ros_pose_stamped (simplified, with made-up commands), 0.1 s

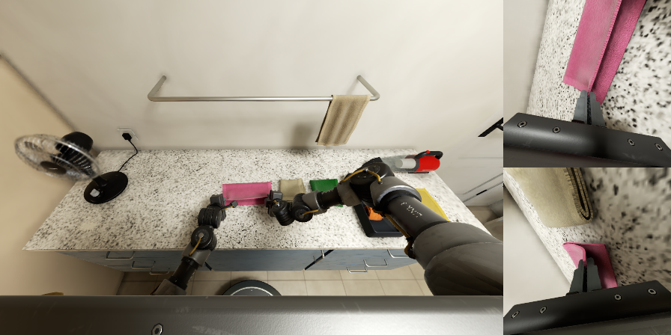R 559 -90 292, 72 16 -67, -69 10 -72, 3. L 538 141 293, 73 -7 -68, -69 -14 -71, 3. Base. Head 0 50. Camera 127 0 1039, 64 0 -77, 0 -100 0
right_pose: {position: {x: 0.5586, y: -0.0897, z: 0.2924}, orientation: {x: -0.637, y: 0.656, z: -0.214, w: 0.344}}
right_gripper: {position: 0.0030}
left_pose: {position: {x: 0.5376, y: 0.1410, z: 0.2929}, orientation: {x: -0.683, y: 0.613, z: -0.320, w: 0.235}}
left_gripper: {position: 0.0027}
base: {forward: 0.0000, left: 0.0000, turn_left: 0.000}
head: {pan: 0.001, tilt: 0.873}

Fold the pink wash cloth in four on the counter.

right_pose: {position: {x: 0.5505, y: -0.0906, z: 0.2829}, orientation: {x: -0.630, y: 0.653, z: -0.226, w: 0.354}}
right_gripper: {position: 0.0021}
left_pose: {position: {x: 0.5295, y: 0.1398, z: 0.2835}, orientation: {x: -0.680, y: 0.608, z: -0.326, w: 0.248}}
left_gripper: {position: 0.0023}
base: {forward: 0.0001, left: 0.0000, turn_left: 0.000}
head: {pan: 0.003, tilt: 0.873}
